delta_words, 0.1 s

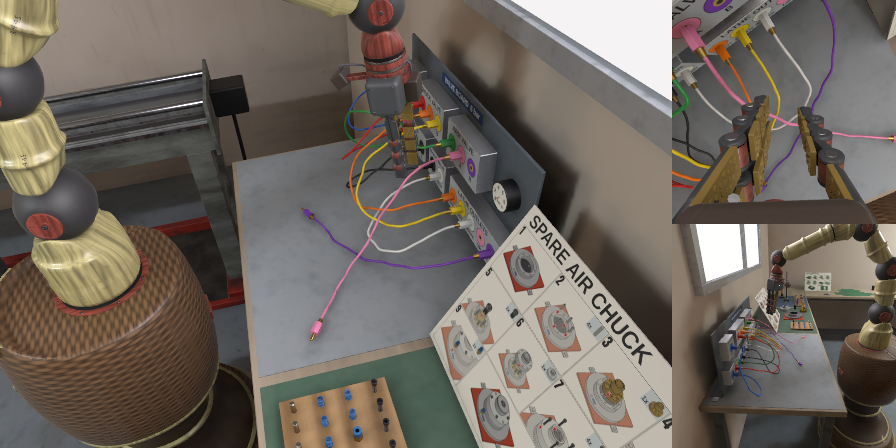R 74 499 717, 14 99 4, -30 8 -95, 27. Base. Camera 1506, -6 66 75, 100 9 0

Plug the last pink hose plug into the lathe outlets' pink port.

R left 23 down 5 near 17 cw 10 B500500500
